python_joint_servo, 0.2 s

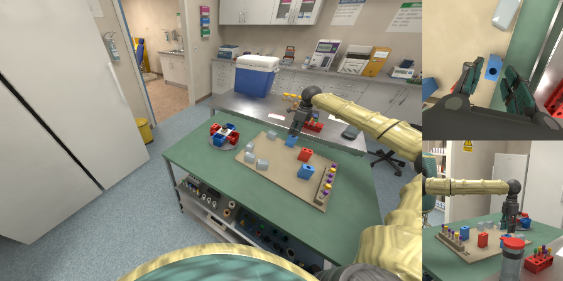R joints 92 74 90 84 90 93 -23, 723 -666 126, -1 0 -100, 55 -83 -1, 46. Torso joints 641. Base. Head -12 40. Camera 133 -20 640, 75 -15 -64, -20 -98 0
arm.servo_j([1.610, 1.295, 1.579, 1.471, 1.577, 1.628, -0.408])
arm.gripper.move(0.046)
torso.move(0.641)
base.move(0.000, 0.000, 0.000)
head.move(-0.201, 0.694)

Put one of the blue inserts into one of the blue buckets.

arm.servo_j([1.584, 1.302, 1.602, 1.475, 1.561, 1.627, -0.428])
torso.move(0.640)
head.move(-0.199, 0.694)
